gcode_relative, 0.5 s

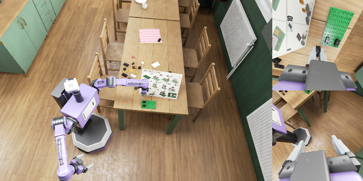R 402 -420 1082, 17 62 -77, 96 -27 0, 94. L 510 414 850, -1 0 -100, 38 -93 -1, 14. Base. Camera 786 -542 2431, -19 51 -84, 91 41 4

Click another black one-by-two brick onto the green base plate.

T2 G91 G1 X61.6 Y-6.8 Z-38.4 A0.0 B0.1 C-0.6 S0.3
